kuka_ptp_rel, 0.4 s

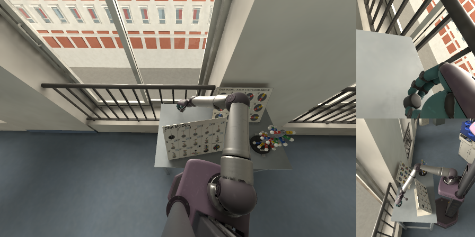R joints -8 85 37 66 -25 11 -37, 581 371 49, 0 0 -100, 41 91 0, 16, tips 15 33 124, 24 64 125, 5 63 125, -10 43 56, -22 41 51. Torso joints 833. Base. Camera 7 180 922, 47 18 -86, 36 -93 0

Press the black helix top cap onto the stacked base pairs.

PTP_REL {A1 7.72, A2 -11.97, A3 -3.91, A4 15.57, A5 3.01, A6 -6.36, A7 4.82}
GRIP(1.2)
